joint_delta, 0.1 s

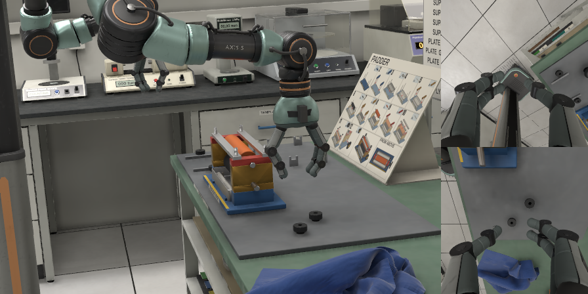R joints -1 45 82 45 -83 3, 403 -514 950, 0 0 -100, 99 -15 0, 42, tips 0 -30 145, 12 29 146, -12 28 146. L joints -5 27 115 28 -107 137, 381 335 1017, 0 0 -100, 59 -81 0, 32, tips 0 25 146, 12 -24 147, -12 -24 147. Torso joints 924. Base. Camera -264 -1745 1332, 37 90 -23, 92 -39 -5

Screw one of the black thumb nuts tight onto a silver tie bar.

R489506517504500512501t500500500i500500500m500501500 L492514504514509507499t500500500i500499500m500500500 B507489473
